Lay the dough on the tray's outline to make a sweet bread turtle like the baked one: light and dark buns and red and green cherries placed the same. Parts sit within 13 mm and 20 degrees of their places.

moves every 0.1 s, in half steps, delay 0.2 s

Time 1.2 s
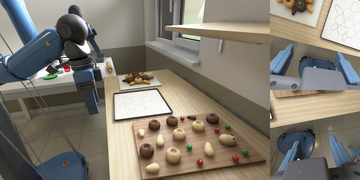C525 R466565354507600499522498402065e388533363 L442544486538592512529500404094e356535471

R481492512 L471486541503498486500
R490498505 L488492521
R498500502502500500500 L499496508502500498500
hold
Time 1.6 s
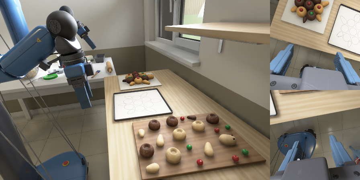C525 R460563358510600499522497402065e381534364 L433539498550585516531499405094e343535468

R502500500500500500500
hold
L498500500 B501497504
B505489515
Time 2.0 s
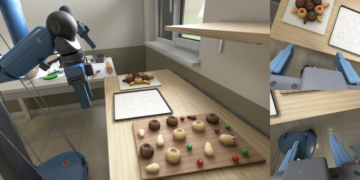C525 R460563358510600499522497402065e380534364 L434539499550585516531500405094e343535468

L500500498 B510477529
B515467543
B519458554
B523452563
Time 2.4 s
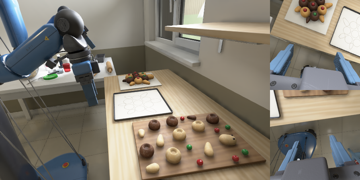C525 R469562362510599500530497405065e390534360 L431539500549585520539499408094e344535461

B525448568
B526446571
B526447571
B525450568
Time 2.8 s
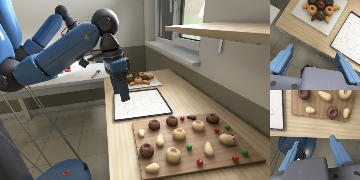C525 R491563367510600502546497411065e409534354 L429539496544585529555500416094e348535447

B522455561
B518462551
B514471539
B509481526
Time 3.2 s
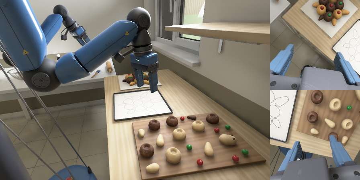C525 R513563381509600504563497422065e436534351 L427539495537585537570500429094e357535429

B504491512
hold
hold
hold
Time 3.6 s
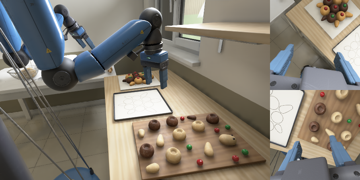C525 R520563386508600504568497427065e448534351 L426539494534585539575500434094e362535422

hold
hold
hold
hold
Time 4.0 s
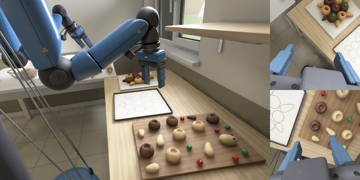C525 R518563387509599504568497427065e447534351 L425539495535585539575500434094e362535422

hold
hold
R498500500 L498502500
R500510500e500510500 L500510500e500510500
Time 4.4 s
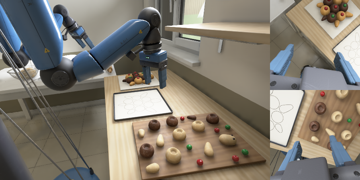C525 R519563386509600504568497427065e448534351 L426539494535585539575500434094e362535422

R502524500e500524500 L502522500e500524500
R502534500e500536500 L502534500e500536500
R500544500e498540500 L500544500e498540498
R498550500e496542498 L498550500e496540494
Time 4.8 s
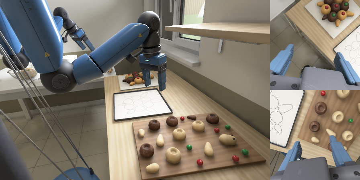C525 R519567386509600504568497427065e447537351 L426543494535585539575500434094e362537422

R498546500e498540498 L498546500e496540496
R500540500e500540500 L500542500e498540498
R500540500e500540500 L500540500e500540500
R500536500e500540500 L500536500e502540502
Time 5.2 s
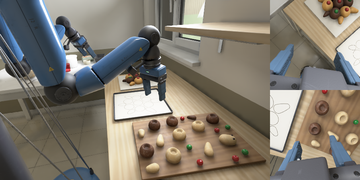C525 R519577387509600504568497427065e447546351 L425553494535585539575500434094e361546421

R500536500e500540500 L500536500e502540502
R500538500e500540500 L500536500e500540502
R500542500e500540500 L500540500e500540500
R500538498e500540500 L500538500e500540500
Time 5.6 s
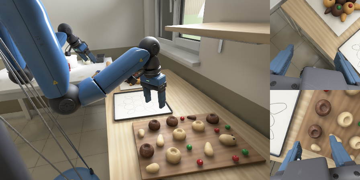C525 R519587387509600504568497427065e447557351 L426563494535585539575500434094e361557421

R500536498e500540500 L500538498e500540500
R500538500e500540500 L500538498e500540500
R500540500e500540500 L500540500e500540500
R500532500e502540502 L500532500e504540504
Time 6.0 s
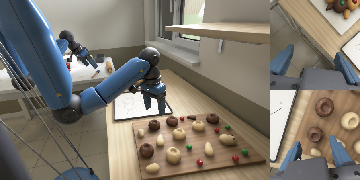C525 R519595386509600504568497427065e447564351 L426571494535585539575500434094e361564421

R500520500e504532502 L500520500e507534507
hold
hold
hold
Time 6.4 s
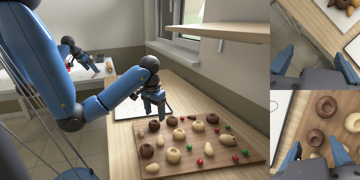C525 R519601386509600504568497427065e447572351 L426577494535585539575500434094e362573422

hold
hold
R496528496497500508500
R494554495491500517500
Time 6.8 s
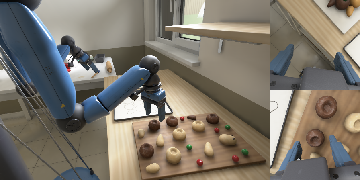C525 R519601386509600504568497427065e447572351 L426577494535585539575500434094e362573422

R496556496493500513500
R498546498497500506490
R498532498
R500516498
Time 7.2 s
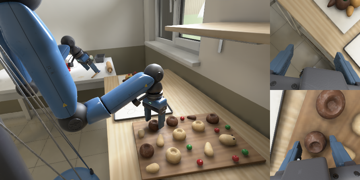C525 R518611386500600500568500427065e449572352 L426577494535585539575500434094e362573422

R500506500
hold
hold
hold
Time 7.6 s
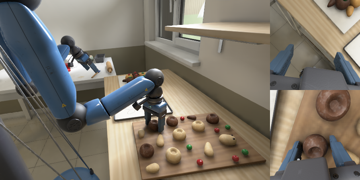C525 R518614385500600500568500427065e448572351 L426577494535585539575500434094e362573422

hold
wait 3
R500500498500500500497
hold
hold
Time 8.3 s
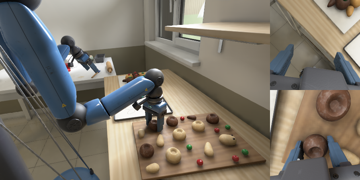C525 R518614385500600500568500427055e448572351 L426577494535585539575500434094e362573422

hold
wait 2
R500498500502500500497
hold
hold
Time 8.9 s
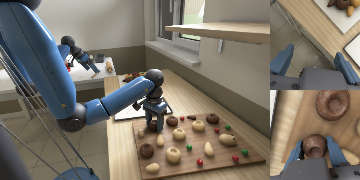C525 R518614385500600500568500427053e448572351 L426577494535585539575500434094e362573422

R500500500
hold
hold
R500482500501500494500
R500464502503500490500
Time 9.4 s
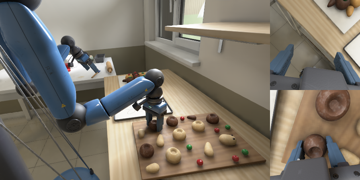C525 R518614385500600501568501427050e448572351 L426577494535585539575500434094e362573422

R498448504505500490500
R497440508505500492500
R492450529505500494500
R484466553505500494500
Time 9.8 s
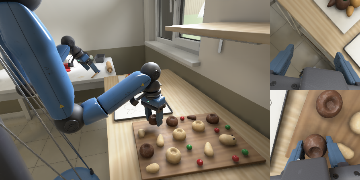C525 R518605386507600503568498427050e446572351 L426577494535585539575500434094e362573422

R478482572504500498500
R475494584502500502500
R473498591500500504500
R471500591501500506500
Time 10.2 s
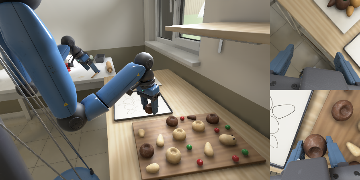C525 R514599399510599506568498427050e447572353 L426577494535585539575500434094e362573422

R473500591501500506500
R473502591501500506500
R473504591499500506500
R473508591497498506500
